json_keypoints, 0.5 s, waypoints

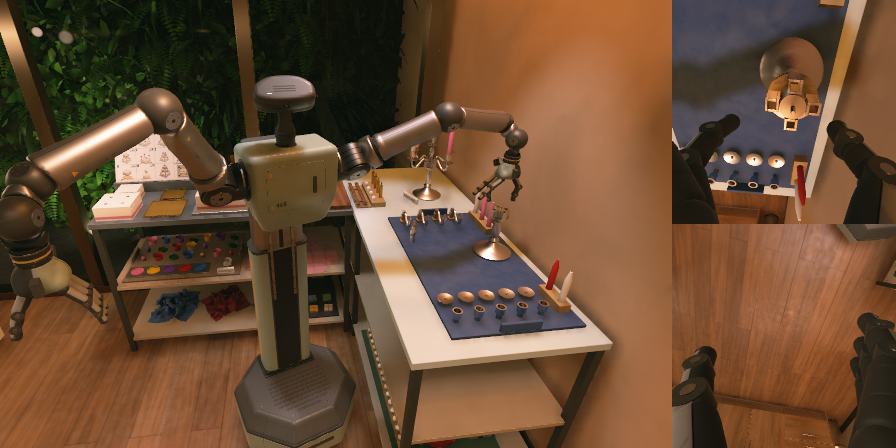R 439 -630 361, 0 0 -100, 0 100 0, 126, tips 0 -75 145, 23 74 147, 0 74 147, -23 74 147. L 256 809 264, -1 -4 -100, 33 94 -4, 83, tips 0 51 145, 23 -103 129, 0 -50 147, -23 -103 129. Base. Camera 1221 -414 914, -78 40 -48, 45 89 1
{"right": {"points": [439.0, -629.8, 480.9, 438.8, -702.8, 360.9, 438.8, -556.7, 360.9], "thumb": [0.0, -75.3, 145.1], "index": [23.0, 73.6, 146.7], "middle": [0.0, 73.6, 146.7], "ring": [-23.0, 73.6, 146.7]}, "left": {"points": [256.1, 813.7, 383.9, 272.3, 857.7, 262.1, 238.7, 760.8, 265.8], "thumb": [0.0, 50.8, 145.5], "index": [23.0, -102.5, 128.9], "middle": [0.0, -49.5, 147.0], "ring": [-23.0, -102.5, 128.9]}, "base": [0.0, 0.0, 0.000]}

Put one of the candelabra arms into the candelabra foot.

{"right": {"points": [439.2, -629.9, 480.9, 439.1, -702.8, 360.9, 439.1, -556.7, 361.0]}, "left": {"points": [246.7, 818.2, 374.9, 261.6, 862.6, 253.1, 228.1, 765.6, 256.9], "thumb": [0.0, 50.7, 145.5], "index": [23.0, -103.3, 129.3], "middle": [0.0, -49.8, 147.0], "ring": [-23.0, -103.3, 129.3]}}
